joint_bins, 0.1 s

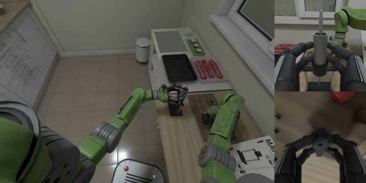R joints 22 2 39 55 141 118 -105, 503 -365 36, 0 0 -100, -73 -69 0, 16, tips 20 -15 146, 18 17 146, -18 17 146, -18 -16 146. L joints -15 -4 47 35 117 -70 5, 558 -153 200, 28 -96 0, -96 -28 0, 26, tips 18 21 146, 18 -21 146, -18 -21 145, -18 21 146. Torso joints 739. Base. Camera 104 15 814, 55 13 -82, 22 -97 0

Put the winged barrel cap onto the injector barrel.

123 129 134 129 122 136 129 1 128 128 128 128 128 128 128 128 128 128 128 128 128 128 128 128 128 128 128 24 128 128 128 128 128 128 128 128 128 128 128 128 128 128 128 128
